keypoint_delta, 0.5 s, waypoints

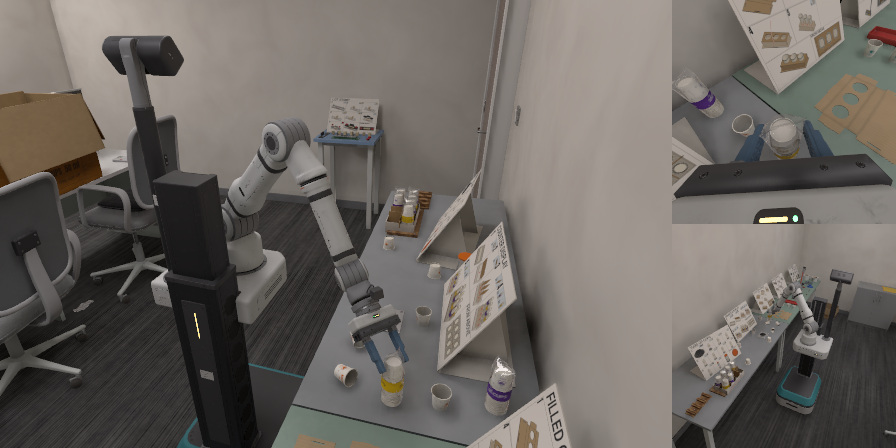R 120 694 715, 40 61 -68, -86 -1 -51, 53. Base. Camera 1606, -1 43 90, 100 1 0

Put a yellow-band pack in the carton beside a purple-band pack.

R497442547502500507527500509 B500500500
